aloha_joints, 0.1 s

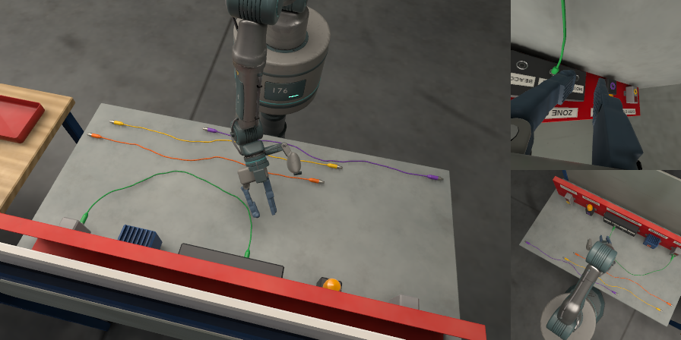R joints 22 55 120 -41 -49 17, 614 -105 976, 76 22 -62, -14 97 18, 34. Torso joints 376. Base. Camera 1013 -211 1917, -50 7 -86, 10 100 2
[0.385, 0.964, 2.101, -0.714, -0.851, 0.296, 0.37, 0.376, 0.000, 0.000, 0.000]

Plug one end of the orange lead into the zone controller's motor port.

[0.415, 0.968, 2.113, -0.908, -0.862, 0.296, 0.37, 0.376, 0.000, 0.000, 0.000]
